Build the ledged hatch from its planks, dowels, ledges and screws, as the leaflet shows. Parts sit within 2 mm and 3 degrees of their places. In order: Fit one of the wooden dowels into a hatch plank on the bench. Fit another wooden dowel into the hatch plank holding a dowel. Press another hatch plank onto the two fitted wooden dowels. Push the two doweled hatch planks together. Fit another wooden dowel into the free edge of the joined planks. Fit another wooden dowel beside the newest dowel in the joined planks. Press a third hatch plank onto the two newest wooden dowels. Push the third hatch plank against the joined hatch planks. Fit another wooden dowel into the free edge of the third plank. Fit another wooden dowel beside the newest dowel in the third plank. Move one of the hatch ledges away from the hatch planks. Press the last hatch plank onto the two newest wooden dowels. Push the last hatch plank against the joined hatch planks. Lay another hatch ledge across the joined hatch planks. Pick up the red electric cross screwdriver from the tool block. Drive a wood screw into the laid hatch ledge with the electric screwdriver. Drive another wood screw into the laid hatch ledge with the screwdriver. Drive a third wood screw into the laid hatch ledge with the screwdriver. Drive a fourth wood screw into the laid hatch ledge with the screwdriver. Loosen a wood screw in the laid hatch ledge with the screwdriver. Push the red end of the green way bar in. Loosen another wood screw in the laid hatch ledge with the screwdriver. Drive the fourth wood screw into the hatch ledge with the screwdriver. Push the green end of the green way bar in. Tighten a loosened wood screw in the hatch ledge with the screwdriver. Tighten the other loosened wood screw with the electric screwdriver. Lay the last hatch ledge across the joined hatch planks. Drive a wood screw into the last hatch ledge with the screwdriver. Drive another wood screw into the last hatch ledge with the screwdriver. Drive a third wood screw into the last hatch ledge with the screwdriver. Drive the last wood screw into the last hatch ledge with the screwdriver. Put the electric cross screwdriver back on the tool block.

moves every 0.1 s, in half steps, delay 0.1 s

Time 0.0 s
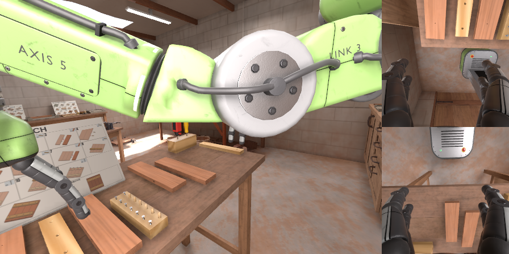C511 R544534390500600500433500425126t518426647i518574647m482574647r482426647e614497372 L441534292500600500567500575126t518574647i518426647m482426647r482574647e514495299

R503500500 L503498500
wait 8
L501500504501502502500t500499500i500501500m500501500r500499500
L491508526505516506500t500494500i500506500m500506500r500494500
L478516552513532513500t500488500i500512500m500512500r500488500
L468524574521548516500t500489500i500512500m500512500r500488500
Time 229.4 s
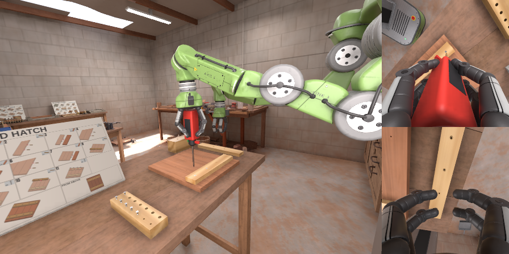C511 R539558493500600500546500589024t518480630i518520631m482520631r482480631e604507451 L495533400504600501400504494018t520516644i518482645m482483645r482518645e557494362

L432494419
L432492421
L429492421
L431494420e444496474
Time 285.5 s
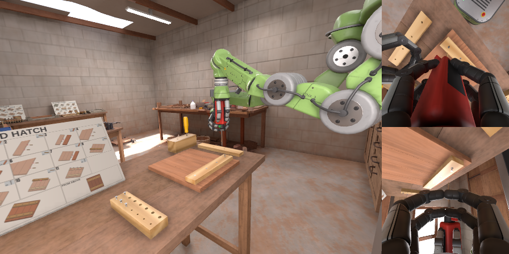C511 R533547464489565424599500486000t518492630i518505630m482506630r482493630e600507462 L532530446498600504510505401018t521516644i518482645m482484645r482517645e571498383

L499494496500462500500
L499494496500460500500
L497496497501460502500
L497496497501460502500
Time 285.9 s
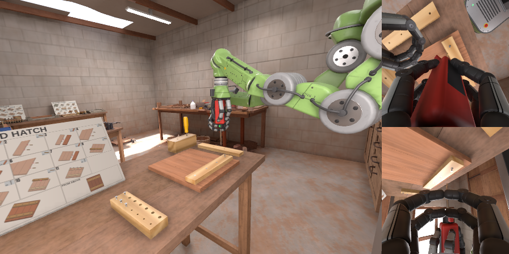C511 R533547464489565424599500486000t518492630i518505630m482506630r482493630e600507462 L531529446497600504534504406018t521516644i518482645m482484645r482517645e571498384

L497498497500462500500
L499508496500470500500
L500522497500482500500
L502522496
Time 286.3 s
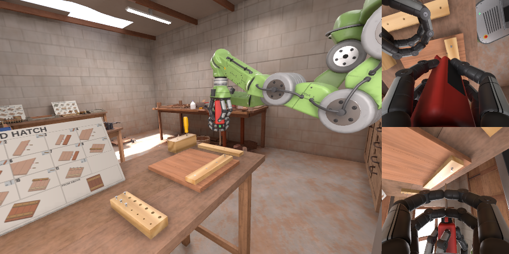C511 R533547464489565424599500486000t518492630i518505630m482506630r482493630e600507462 L530531446496600503558505419018t521516644i518482645m482484645r482517645e571500384

L502508496501498502500
Le505466491
Le504462492
hold
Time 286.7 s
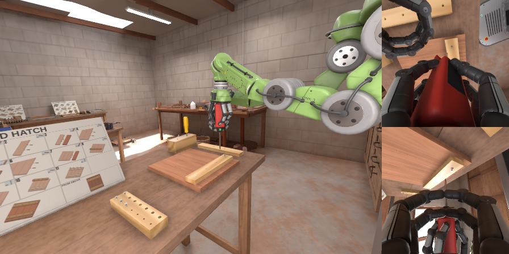C511 R533547464489565424599500486000t518492630i518505630m482506630r482493630e600507462 L530533446495600503560505420018t521516644i518482645m482484645r482517645e571502384

hold
hold
R502498496m500498499r500502499
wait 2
R502496493
R501496479
R498498463
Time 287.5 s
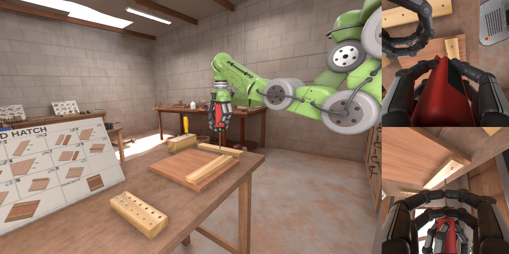C511 R533547463489565424599500486000t518492630i518505630m482506630r482493630e600507461 L530533446495600503560505420018t521516644i518482645m482484645r482517645e571502384

R498498463
R497498471
R499496480
R500498484
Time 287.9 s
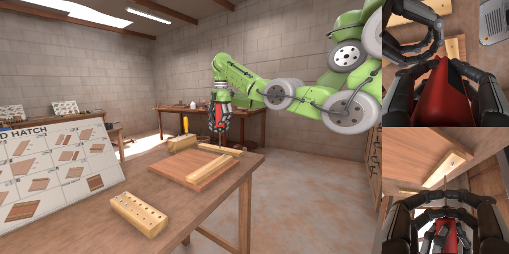C511 R532546457489565425599500486000t518492630i518505630m482506630r482493630e601510458 L530533446495600503560505420018t521516644i518482645m482484645r482517645e571502384

R501498486
R501498486
R500498484i500498499m500499499 L502496499502500499500
R498498486
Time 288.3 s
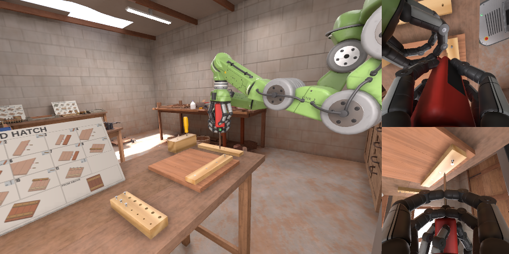C511 R532546455489565425599500486000t518492630i518505630m482506630r482493630e601512457 L530533446496600503560505420018t521516644i518482645m482484645r482518645e571502384

hold
R502498496
R503498503
R505498512
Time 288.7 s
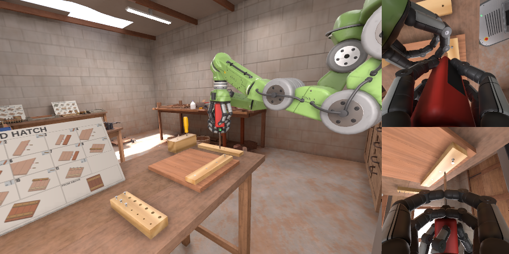C511 R531547454489565424599500486000t518492630i518505630m482506629r482493630e601512456 L530533446496600503560505420018t521516644i518482645m482484645r482518645e571502384

R508498525500500500500
R508496532
R508496538
R507498533
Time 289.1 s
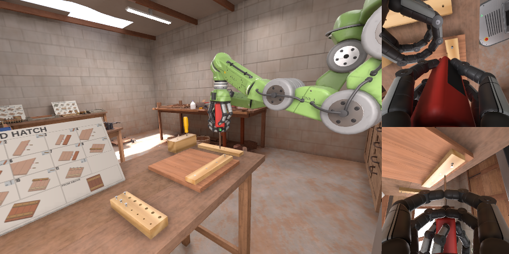C511 R532546461489564424599500486000t518492630i518505630m482506629r482493630e600508460 L530533446496600503560505420018t521516644i518482645m482484645r482518645e571502384

R507498520
hold
hold
R502498496m500498499
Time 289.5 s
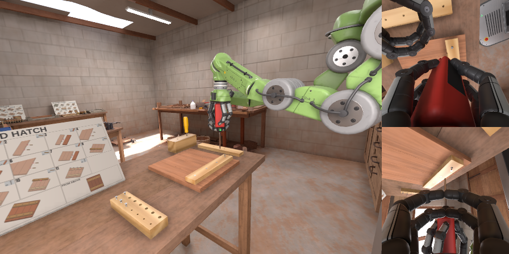C511 R533546464489564424599500486000t518492630i518505630m482506629r482493630e600506462 L530533446496600503560505420018t521516644i518482645m482484645r482518645e571502384

hold
hold
L502496496500506500500
L499496493500514500500
Re497502503 L499496490500522500500e499488493
